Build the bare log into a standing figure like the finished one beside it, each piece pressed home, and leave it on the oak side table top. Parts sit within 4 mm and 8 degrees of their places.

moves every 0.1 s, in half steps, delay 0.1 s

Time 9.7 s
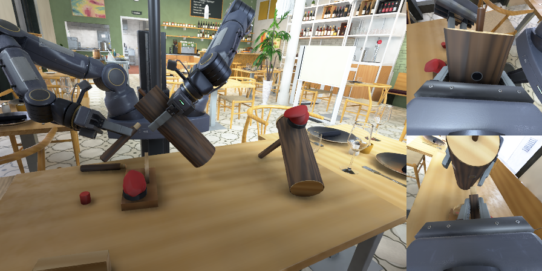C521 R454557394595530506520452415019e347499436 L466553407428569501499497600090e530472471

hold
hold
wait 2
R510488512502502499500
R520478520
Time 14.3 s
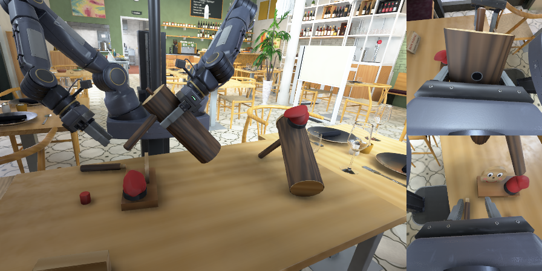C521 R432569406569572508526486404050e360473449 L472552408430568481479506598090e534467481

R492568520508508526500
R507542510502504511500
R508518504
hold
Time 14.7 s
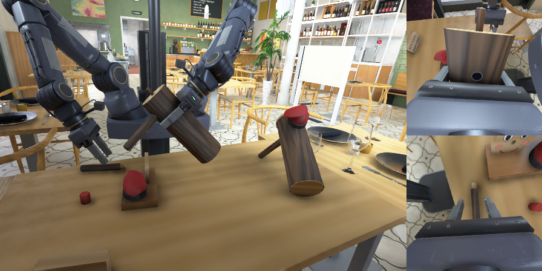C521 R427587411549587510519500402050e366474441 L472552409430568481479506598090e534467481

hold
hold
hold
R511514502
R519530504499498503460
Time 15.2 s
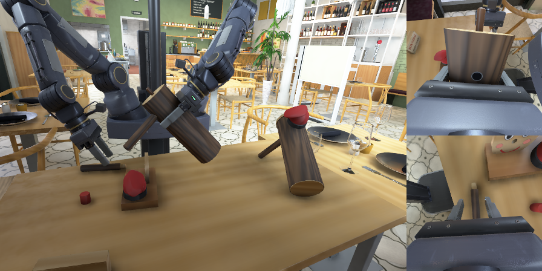C521 R428588411549587509519500402050e366474441 L471552409430568481479506598090e534467481

R521534503501498502460
R517526503500500500460
R508516504
hold
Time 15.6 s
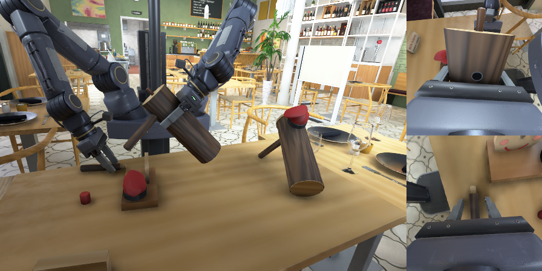C521 R432594411548587510520500402044e368479434 L472552409430568481479506598090e534467481

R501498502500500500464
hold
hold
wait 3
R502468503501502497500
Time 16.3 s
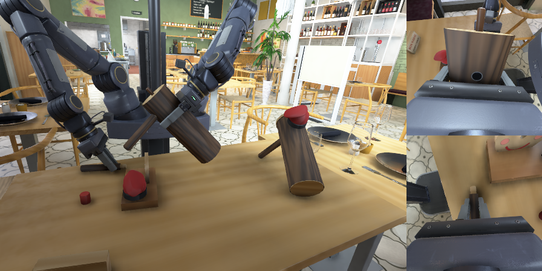C521 R432595411548587510520500402019e368479434 L471552409430568481479506598090e534467481

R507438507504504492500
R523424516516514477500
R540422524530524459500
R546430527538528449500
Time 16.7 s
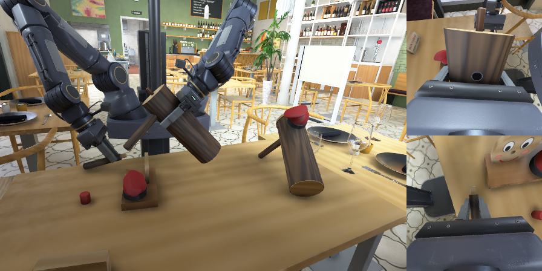C521 R434585413555583512515504401021e366475440 L472552409430568481479506598090e534467481

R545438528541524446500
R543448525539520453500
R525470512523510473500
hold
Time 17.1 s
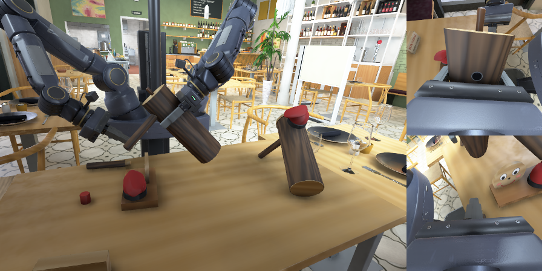C521 R443572418582554519503529404000e354483442 L471552409430568481479506598090e534467481

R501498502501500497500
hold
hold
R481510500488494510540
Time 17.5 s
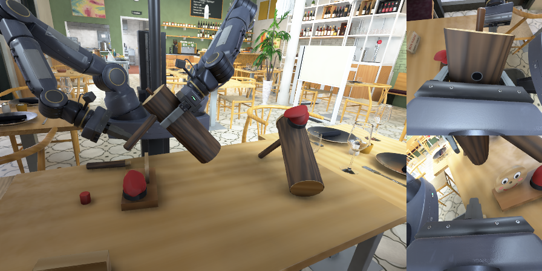C521 R444570418585549519503532405000e352485442 L471552409430568481479506598090e534467481

R463522498475490524540 L503496501500500500500
R445532496465484538540
R437540496461478547540
R440548496462476551538
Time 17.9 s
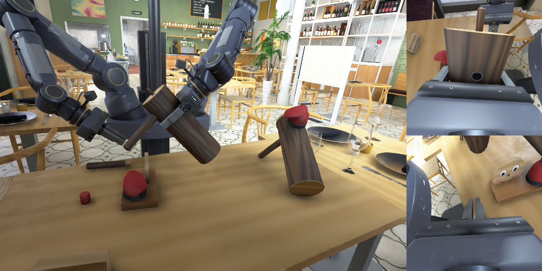C521 R438575417575564516506518402012e356479445 L472552408429568481479506598090e534467481

R454552499470478549500
R481546500482486531500
R507534503493496512500
R509520503
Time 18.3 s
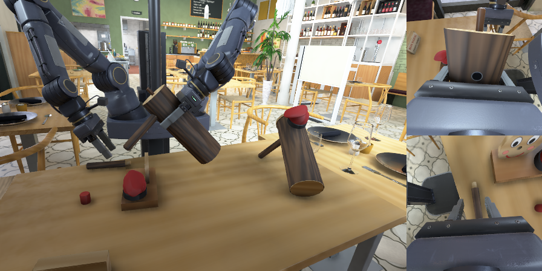C521 R428585417549586509518500402050e365472445 L472552408429568481479506598090e534467481

hold
hold
hold
hold
R512514500500492500500
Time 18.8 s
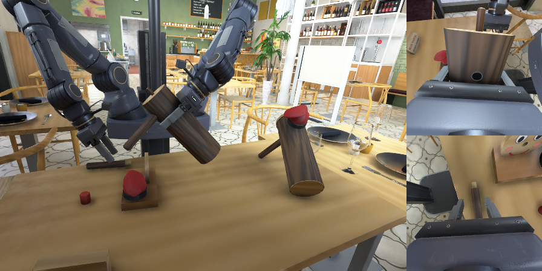C521 R430588417548587509518500402050e366473442 L472552408429568481479506598090e534467481

R521528498500488500460
R524534501500490500460
R518528505500496500460
R509514503
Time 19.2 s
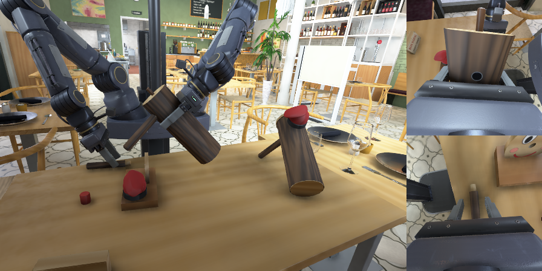C521 R433593416548587512524500403050e368478436 L472552408429568481479506598090e534467481

R504504502498500501461
hold
R501498504500500500500
hold
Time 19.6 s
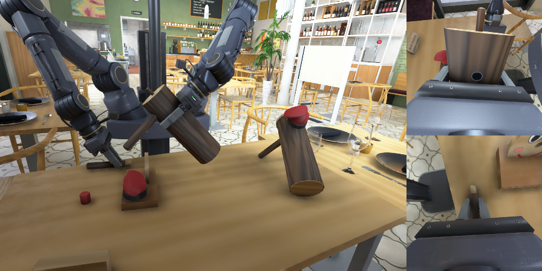C521 R434595417547587512524500403019e369479434 L472552408429568481479506598090e534467481

hold
R501468502501502497500
R507438503504506492500
R521424510518516476500
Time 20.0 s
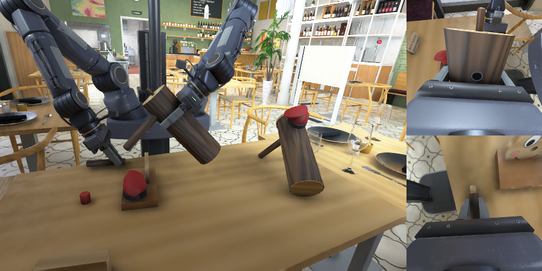C521 R434590416549586512523500403019e368478435 L472552408429568481479506598090e534467481

R536426515530526459500
R542430513539530450500
R542436513542530448500
R544440512545526449500
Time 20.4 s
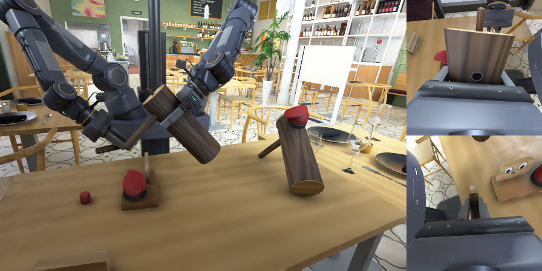C521 R440577419569570517510515402019e358479442 L472552408429568481479506598090e534467481

R545440511546522450500
R549436506546518453500
R552434502542514458500
R544448497526506474500
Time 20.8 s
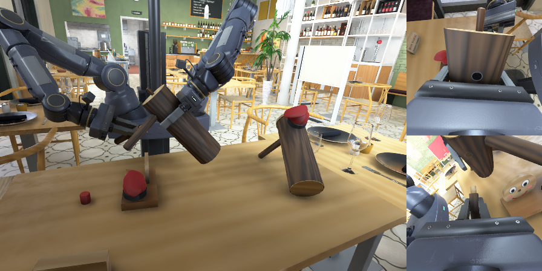C521 R451563420593530521505548412019e348492441 L472552408429568481479506598090e534467481

R534466494511502488500e510508482
R519482497e512494490
Re505496497
hold
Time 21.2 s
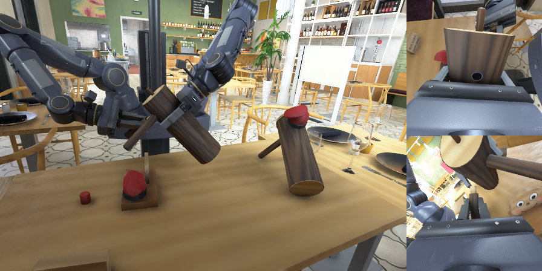C521 R457557419596520522508555417019e348496437 L472552408429568481479506598090e534467481

hold
R501498502
hold
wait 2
R508488495497498499500
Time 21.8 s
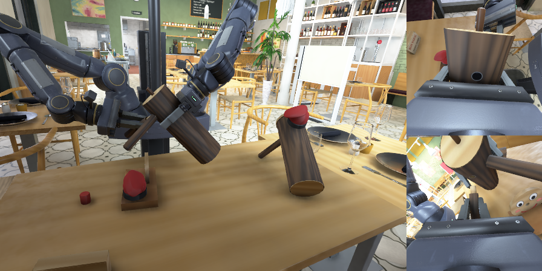C521 R457557419596520522508554416019e348496437 L472552408429568481479506598090e534467481

R516476485496496501500
R520474487
R519478492
R512488497
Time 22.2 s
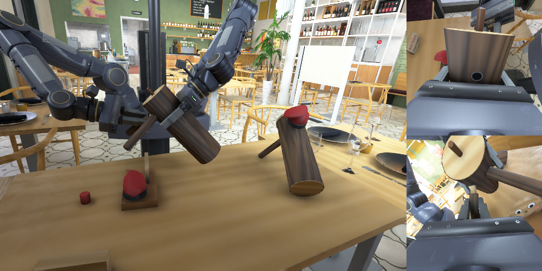C521 R460553416595521523509553416019e351494436 L472552408429568481479506598090e534467481

R507494500
R501498502
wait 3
R499500503
R498500501500498500500
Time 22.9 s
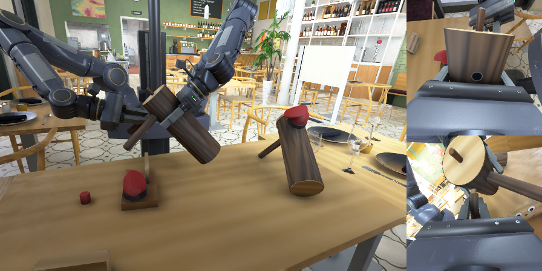C521 R461552416595520523509553416019e352493436 L472552408429568481479506598090e534467481

hold
R501500502
hold
hold
R511490498
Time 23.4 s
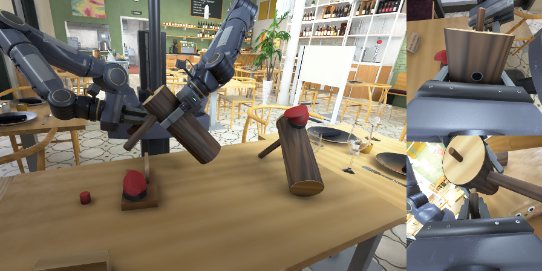C521 R461552416595520524510553416019e352494435 L472552408429568481479506598090e534467481

R520482494
R526478492
R523478492
R520480494
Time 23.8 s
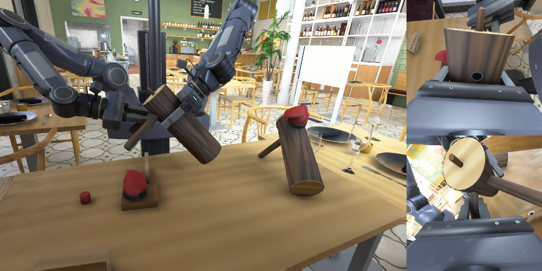C521 R463550415595521524510553416019e354493434 L472552408429568480479506598090e534467481

hold
hold
R512490500
R510492501
R505496504
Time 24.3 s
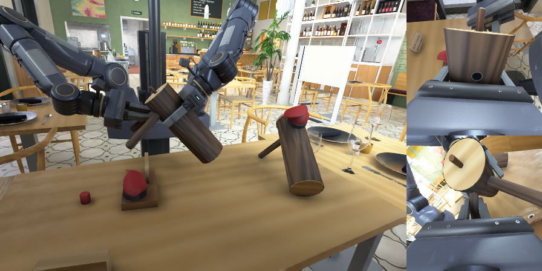C521 R465549414594522525510553416019e355491434 L473551407428567479477506597090e535467481

R497502507
R491508508
R488510508
R490508507
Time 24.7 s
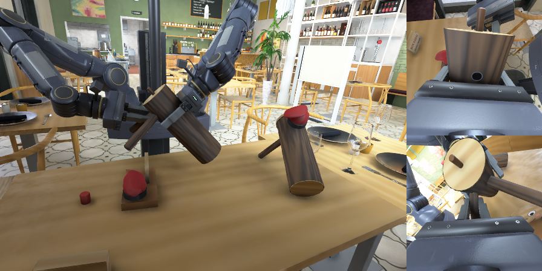C521 R464550415595521524510553416019e353493435 L472552408429568480478506597090e534467481

hold
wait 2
R499500503498500501516
hold
hold
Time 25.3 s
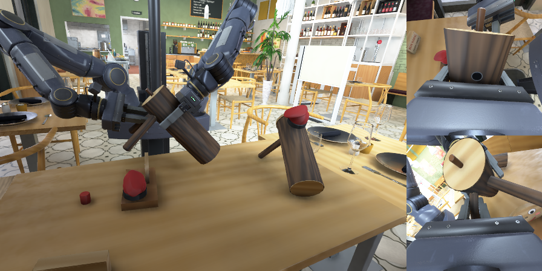C521 R463551415595520523509553416019e352494435 L471553408429568480479506598090e534467481

hold
hold
hold
R486496500500500500515 L517494501503496493500
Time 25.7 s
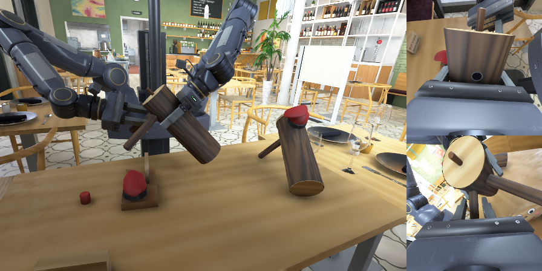C521 R462551415595520523509553416035e352493435 L472552408429568481479506598090e534467481

R461492492501500502500 L545492499507490486500
R453498476505502516539 L565502500512482475500
R467510457513508537500 L574522507518476466500
R486518447519514554500 L565548515519474463500
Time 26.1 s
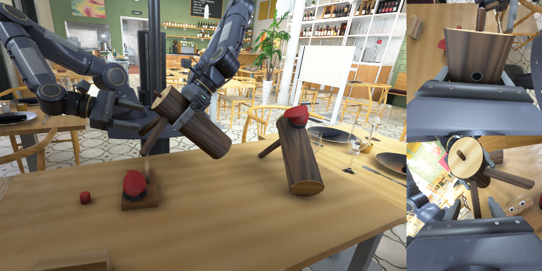C521 R456550412594524523506555417064e352489439 L479553408437575480472503596090e532465483

R497522445521518561500 L553572522516474466500
R503522446519522562500 L534580523511480473500
R507522445516526561500 L518568517506488484500
R510522446515528559500 L508548509504494492500
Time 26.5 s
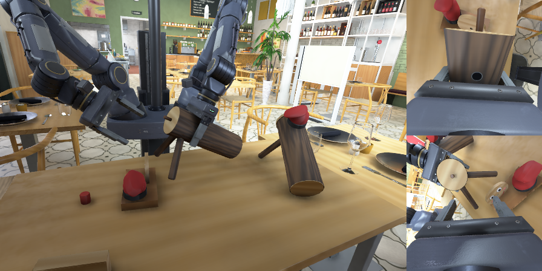C521 R454556399577562517467561428088e367475439 L490568411459589480455500589090e525463481

R513522446512532559500 L503532505502498496500
R514524448510534558500 L502520503502500499520
R515526450506536556500
R515530450501538557500 L501502504
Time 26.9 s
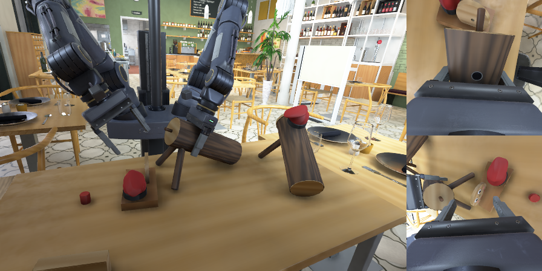C521 R456560389552585511434548442088e385469436 L491575411461590480454500589090e525466477

R512534449499540556500
R510540450496540553500
R510548453493536548500
R507550467494526535500
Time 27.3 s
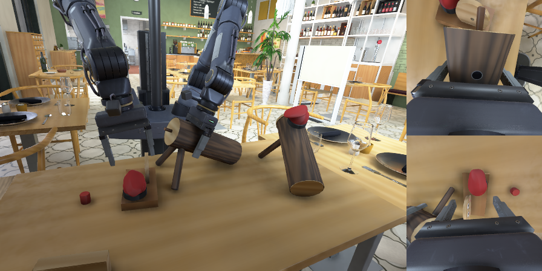C521 R459569376512599500406512468088e408470431 L491575412461590480454500589110e524466477

R503544486497514517500
R497530499 L510500508499500503500
L529502519497500507500
L556508530493500512500
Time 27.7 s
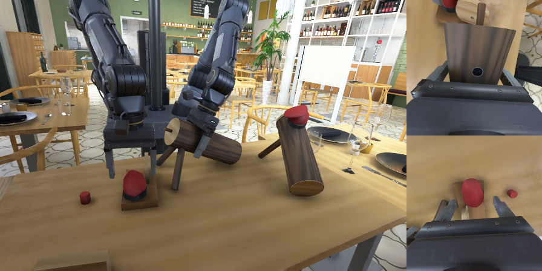C521 R459577372501600497403500477088e420476428 L492575413460590480454499589110e525466477

L578522542491500515500
L588532547489500519500
R501500502 L588538547489500519500
L574536540489502517500
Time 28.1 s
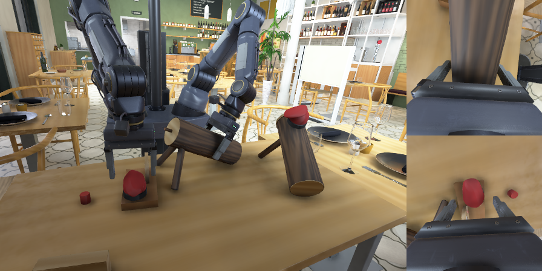C521 R460577373501600497403500477088e420476428 L509581421450583474454500589110e542470484

L557532532493502514500
L535520520496500508500
L513508508
L499502503500500500500
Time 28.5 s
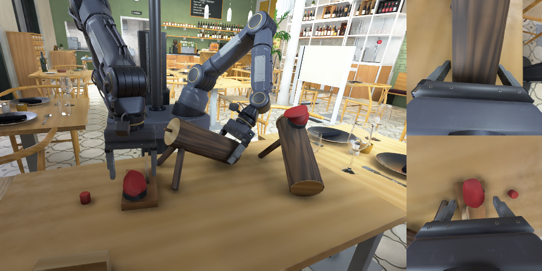C521 R460577373501600497403500477088e420476428 L519586426443577471454500589110e555477490

hold
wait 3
R497498502 L497498499
hold
hold
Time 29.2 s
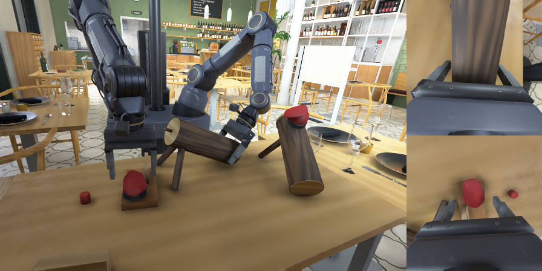C521 R460577373501600497403500477088e420476428 L519587426443577471455500589110e555478489

R498498501
hold
R498502501 L499498503500500500460
R500524500500502500500 L499498503500500500460
R502548499501502502460 L499498503500500500460
R502556499501502502460 L498498501500500500460
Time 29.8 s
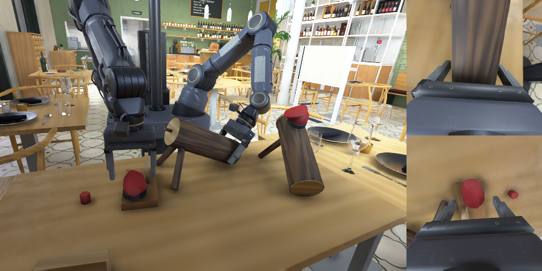C521 R460579372501600497403500477088e420477427 L519587426443577471455500589106e555478489

R500546500500500500460 L498498501500500500460
R498526501 L500498500500500500490
L498498501500500500490
R499500503499500498460 L498498501500500500490
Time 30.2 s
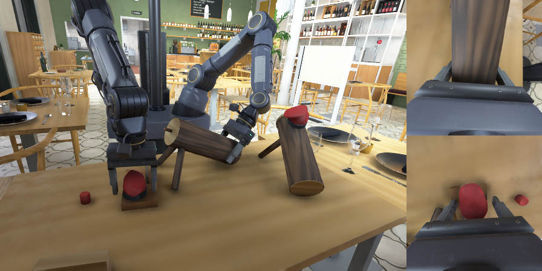C521 R460589372500600498403500478077e423482424 L519587426443577471455500589090e555478490

R499500503500500500460
R499500503500500500490
R498500501500500500490
R498498501500502500490
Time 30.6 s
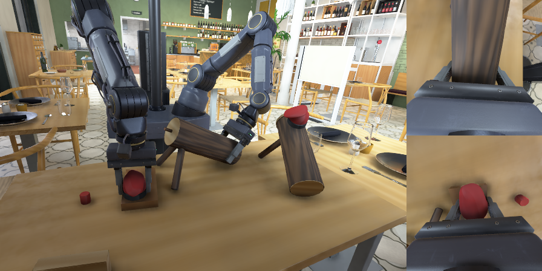C521 R460589372500600498403500478057e423482424 L519587426443577471455500589090e555478489

hold
hold
R498466501
R502432503
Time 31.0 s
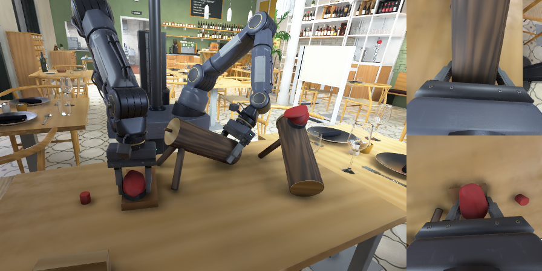C521 R460589372500600498402499478057e423482424 L519587426443577471455500589090e555478489

R517398515498496504500
R531386530496494508500
R544380541493492512500
R549386545494492513500
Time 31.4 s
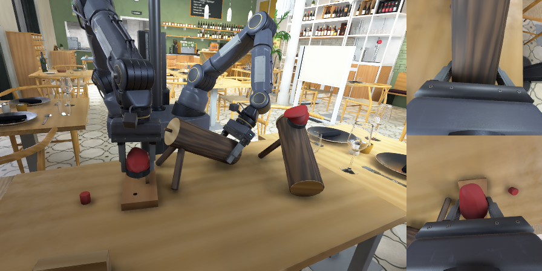C521 R462573374498600497403498477057e422473431 L519587426443577471455500589090e555478489

R556388549495492515500
R559396552494492516500
R566402560492490517500
R571416564493488519500
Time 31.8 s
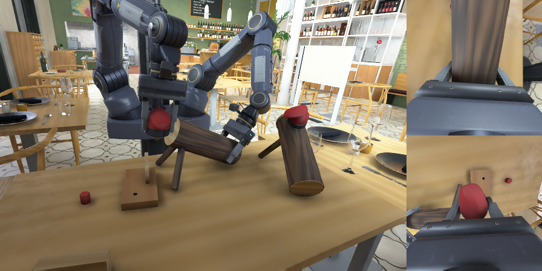C521 R475547385487599491405485471057e428466442 L519587426443577471455500589090e555478489

R582434573494486523500
R586458580492486527500
R581498579492486527500
R567532569492486524500
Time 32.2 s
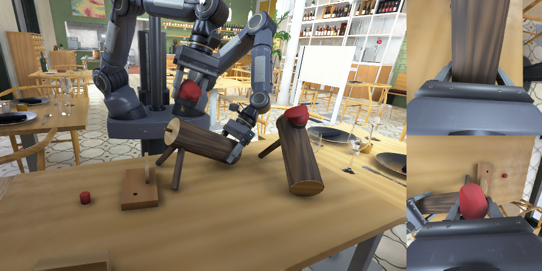C521 R492532400472595484412468463057e443467451 L519587426443577471455500589090e555478489

R536544541495490515500
R505538516497496507500
R489520498500500500500
hold
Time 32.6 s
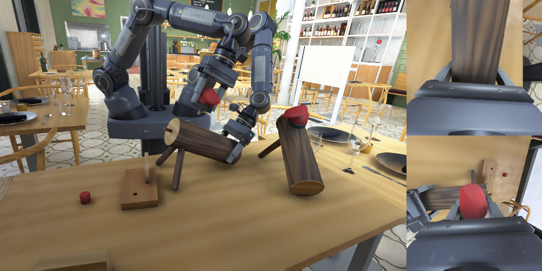C521 R501540409462590478420456459057e454472456 L519587426443577471455500589090e555478489

R497500499
hold
hold
hold
R497498502
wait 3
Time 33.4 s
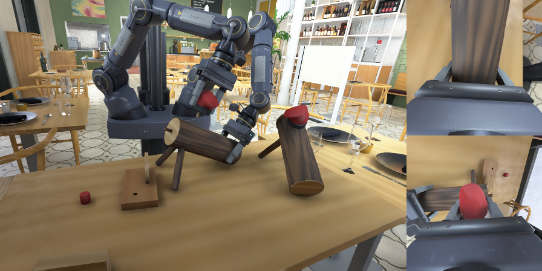C521 R501541409463590478420457459057e454472455 L519587426443577471455500589090e555478489

hold
hold
hold
R496500501
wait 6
R485506514
R475514524500498500500
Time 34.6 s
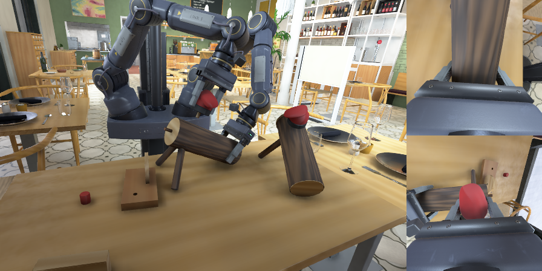C521 R501541409463590478420457459057e453472455 L519587426443577471455500589090e555478489

R472518526
R474520522503498501500
R481520510
R487520502
